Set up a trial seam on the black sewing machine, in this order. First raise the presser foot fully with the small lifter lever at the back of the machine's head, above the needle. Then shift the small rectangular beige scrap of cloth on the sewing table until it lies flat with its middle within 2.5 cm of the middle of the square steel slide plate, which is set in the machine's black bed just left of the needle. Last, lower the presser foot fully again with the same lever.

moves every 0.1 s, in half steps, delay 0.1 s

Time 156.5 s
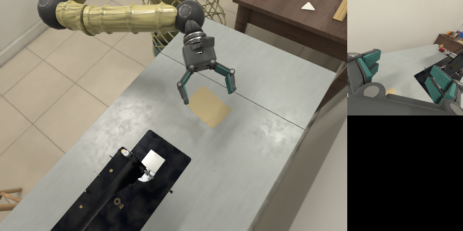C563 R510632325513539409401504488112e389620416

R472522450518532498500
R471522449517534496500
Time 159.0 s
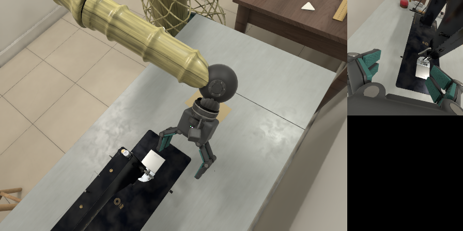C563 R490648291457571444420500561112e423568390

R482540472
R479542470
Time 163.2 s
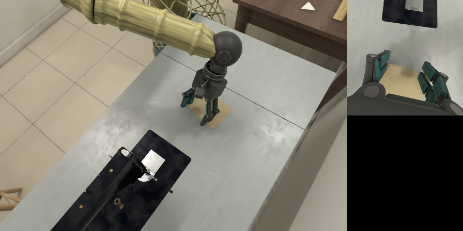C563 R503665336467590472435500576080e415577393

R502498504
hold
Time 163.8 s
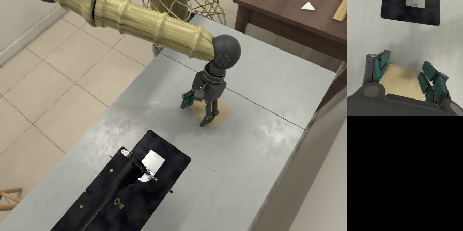C563 R503666336468591473435500576080e415577393

R501496501
hold
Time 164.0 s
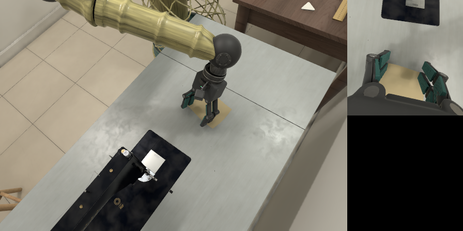C563 R504665336468591473435500576080e415577393

R500500500
hold
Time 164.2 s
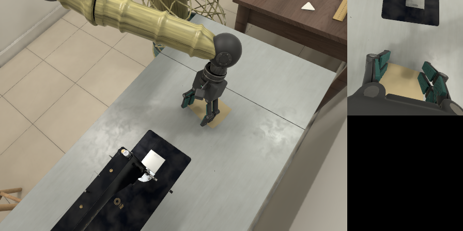C563 R504665336468591472435500576080e415577393

R499504499
R497508500
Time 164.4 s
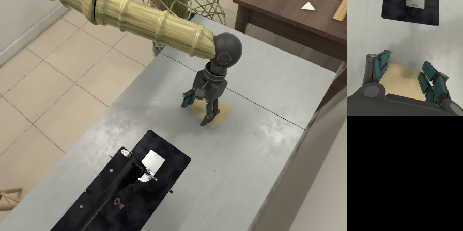C563 R504665336468591473435500576080e415577393

R497510503
R499510504
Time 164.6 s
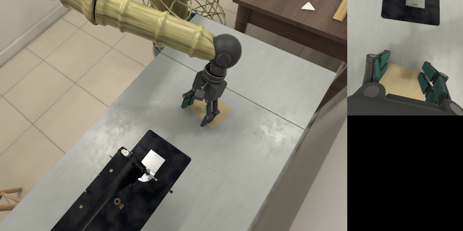C563 R503666336468591473435500576080e415577393

R502510504
R503510503
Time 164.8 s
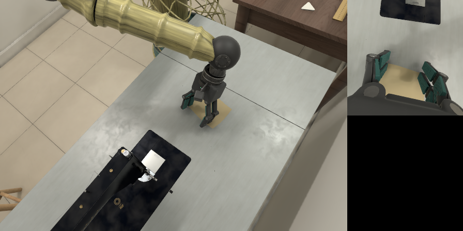C563 R503667336468591473435500576080e415577393

R501498501
hold
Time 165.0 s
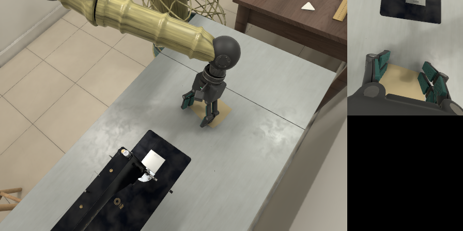C563 R504667337468591473435500576080e416577393

hold
R499500501
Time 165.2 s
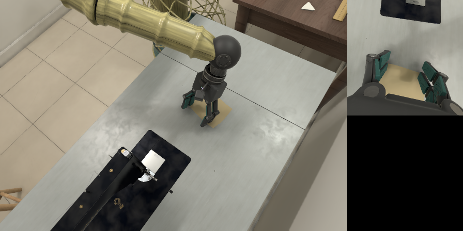C563 R503667336468591473435500576080e415577393

R500498503
hold
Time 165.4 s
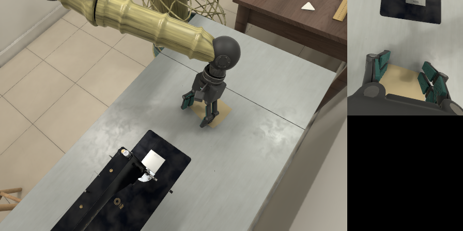C563 R503667336468591473435500576080e415577393

hold
R501500501
R501502501
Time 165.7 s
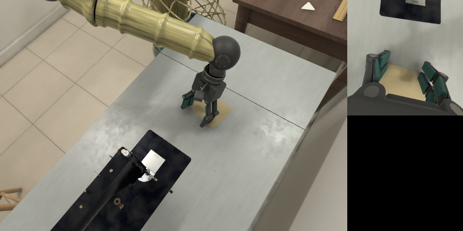C563 R503667337468591473435500576080e415577393

hold
hold
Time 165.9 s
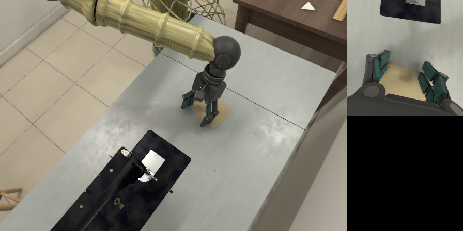C563 R504667337468591473435500576080e416577393

hold
R491502492
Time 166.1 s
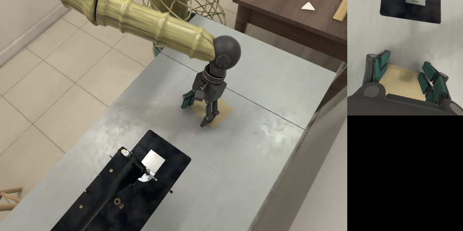C563 R504667337468591473435500576080e415577393

R481504482500498500500
R468506473499496501500
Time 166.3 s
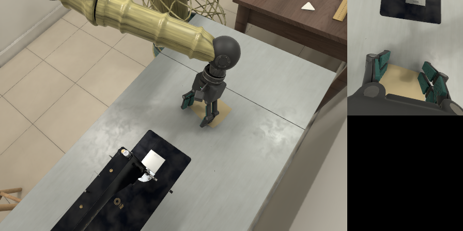C563 R502667335468591473435500576080e414578394

R460506466499494501500
R457506461497494503500
